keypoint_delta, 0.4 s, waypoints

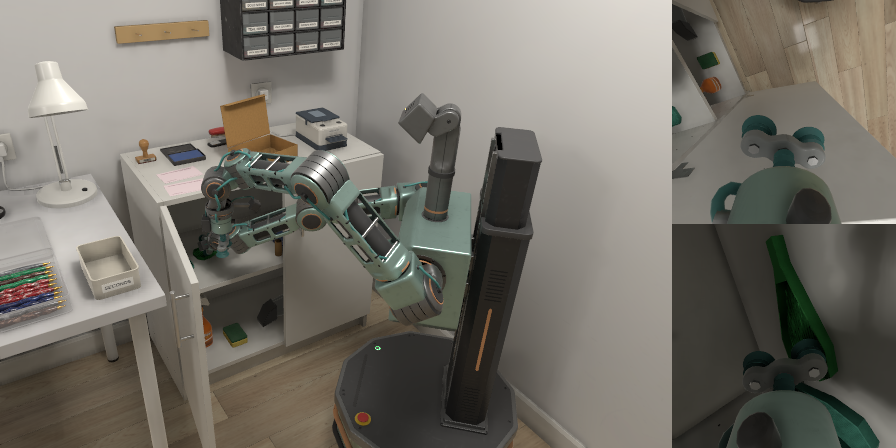R -423 1074 1670, -50 59 64, 36 81 -46, 40. L -259 788 1211, 2 100 3, 1 3 -100, 40. Camera 1561, 2 50 87, 100 -4 0

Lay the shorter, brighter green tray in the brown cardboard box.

R529481455579568498567541462 L500500500
